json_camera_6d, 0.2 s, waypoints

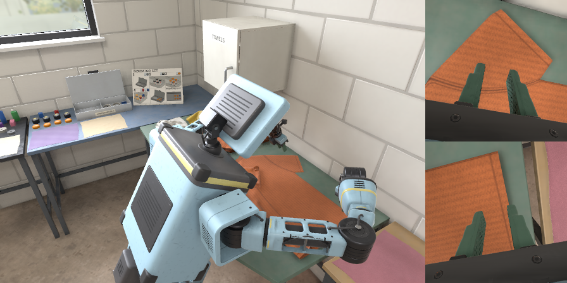R 564 292 1138, 19 78 59, 48 45 -75, 30. L 390 35 1539, 44 62 65, 48 45 -75, 30. Base. Camera 950, -1 -85 -52
{"right": {"position": [0.564, 0.292, 1.138], "rotation": [0.855, -0.429, 0.292, 0.482, 0.449, -0.752], "gripper": 0.030}, "left": {"position": [0.390, 0.035, 1.539], "rotation": [0.762, -0.640, 0.099, 0.480, 0.455, -0.750], "gripper": 0.030}, "base": [0.000, 0.000, 0.000]}

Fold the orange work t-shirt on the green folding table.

{"right": {"position": [0.568, 0.295, 1.143], "rotation": [0.857, -0.418, 0.302, 0.484, 0.447, -0.753], "gripper": 0.030}, "left": {"position": [0.396, 0.037, 1.544], "rotation": [0.762, -0.639, 0.099, 0.479, 0.455, -0.750], "gripper": 0.030}, "base": [0.000, 0.000, 0.000]}
